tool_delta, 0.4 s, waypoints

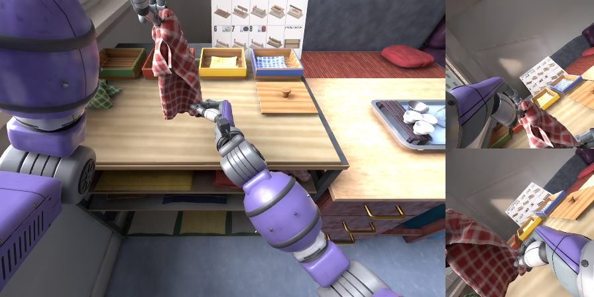R -71 318 410, -84 14 52, 53 0 85, 0, tips 15 44 125, 22 52 126, 3 47 125, -12 47 121. L -114 113 387, 6 90 44, -12 44 -89, 0, tips 15 -48 120, 23 -58 126, 5 -56 124, -13 -51 122. Base. Head 0 50. Camera 435, 0 77 64, 100 0 0

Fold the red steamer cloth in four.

R500500500500500500512t501486499i499512500m501516500r499519502 L500500500500500500500t506472482i497525487m500510495r500500500 B500500500 E500500
